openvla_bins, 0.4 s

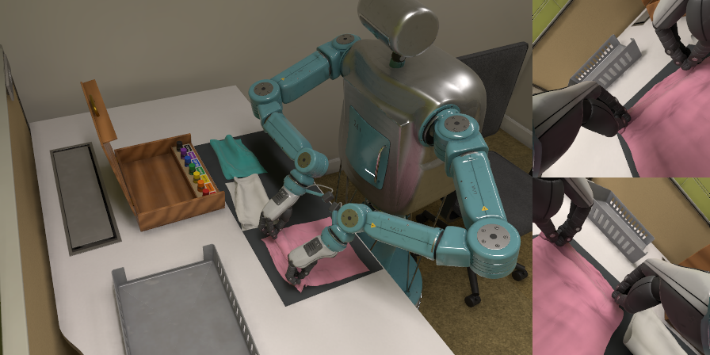R 24 152 1238, -4 78 62, -87 27 -41, 0, tips 13 47 121, 21 50 125, 4 51 123. L 84 245 1135, -8 74 67, 93 -19 31, 0, tips 12 -46 121, 21 -48 124, 4 -54 125. Base. Camera 955, 5 -76 -65

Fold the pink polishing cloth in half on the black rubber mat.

127 119 119 128 128 128 0 128 128 128 128 128 128 128 127 128 127 119 119 128 128 127 0 128 128 128 128 128 128 128 128 128 128 128 128
